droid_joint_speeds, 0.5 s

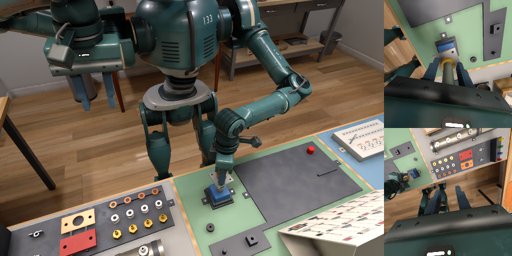R joints 139 53 -112 100 -61 106 48, 402 -286 1268, -1 -5 -100, -7 -100 5, 36. L joints 64 13 -77 92 -116 97 135, 427 -3 937, 1 0 -100, 88 -48 1, 43. Torso joints 473. Base. Camera 812 -243 1539, -69 25 -68, 34 94 0

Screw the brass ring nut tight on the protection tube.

[0.00, 0.00, 0.00, 0.00, 0.00, 0.00, 0.00, 0.68, -0.07, -0.02, 0.08, 0.00, -0.07, 0.06, 0.70, 0.61, 0.000, 0.000, 0.000, 0.000]
